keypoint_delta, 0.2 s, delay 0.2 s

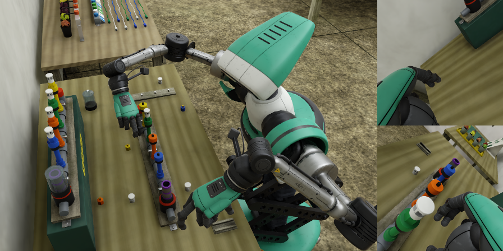R -198 865 953, 1 100 -4, 42 -4 -91, 40, tips 15 19 124, 24 75 126, 6 74 125, -10 39 64, -22 40 59. L 38 728 494, 0 100 0, 96 0 27, 96, tips 15 12 123, 24 -105 124, 6 -106 125, -10 -40 66, -21 -39 59. Base. Camera 1001, 0 67 75, 100 1 0

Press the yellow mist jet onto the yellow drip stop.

R466568524492500502512500503t500500500i500500500m500500500r500501502l501499501 L500500500t500500500i499500500m500500500r500500500l500500500 B500500500
